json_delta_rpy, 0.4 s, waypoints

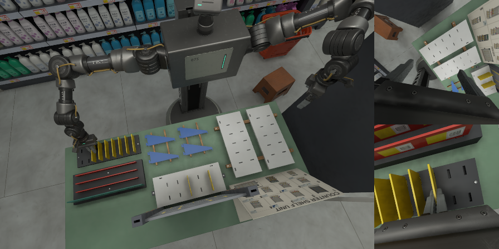R 289 -713 16, 38 1 -93, 0 -100 -1, 4. L 381 379 378, 0 0 -100, 71 -70 0, 110. Base. Camera 667 -220 1109, -35 8 -93, 23 97 -1

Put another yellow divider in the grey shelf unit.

{"right": {"position": {"x": 1.3, "y": 0.7, "z": 13.9}, "rotation": {"roll": -0.1, "pitch": -0.1, "yaw": 0.0}, "grip": 0.00}, "left": {"position": {"x": 0.1, "y": 0.2, "z": 0.0}}}
